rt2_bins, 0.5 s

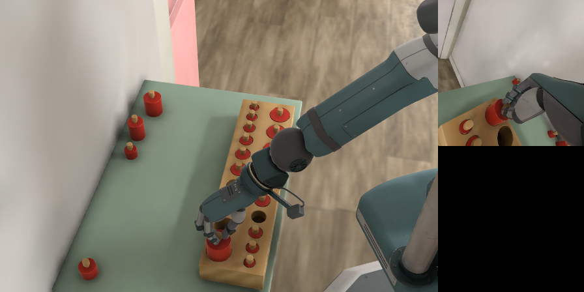R 77 524 118, 2 10 -99, 5 99 10, 5, tips 15 35 124, 24 55 125, 6 55 125. Base. Camera -516 673 1062, 64 -17 -75, -27 -96 -2

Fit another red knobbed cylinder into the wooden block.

0 128 128 101 128 128 128 255 128 127 128 128 127 127 128 128 128 128 128 128
